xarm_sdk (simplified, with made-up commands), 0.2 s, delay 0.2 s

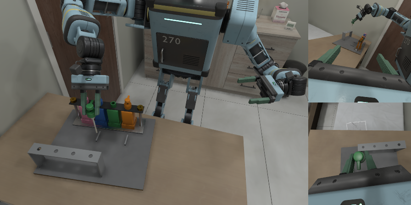R 660 -190 1079, 59 18 -79, 31 -95 1, 31. L 331 323 1052, 38 -92 -7, -92 -39 8, 110. Base. Camera 1041 139 1560, -70 -20 -69, -30 95 3
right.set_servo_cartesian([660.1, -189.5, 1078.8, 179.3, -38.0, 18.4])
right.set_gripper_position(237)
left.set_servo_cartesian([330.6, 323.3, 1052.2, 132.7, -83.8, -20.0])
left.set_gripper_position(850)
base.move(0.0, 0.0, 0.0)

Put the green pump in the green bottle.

right.set_servo_cartesian([564.0, -200.5, 1077.0, 179.5, -37.6, 19.3])
right.set_gripper_position(147)
left.set_servo_cartesian([330.7, 323.4, 1052.1, 132.7, -83.8, -20.1])
base.move(-0.1, 0.1, 0.0)
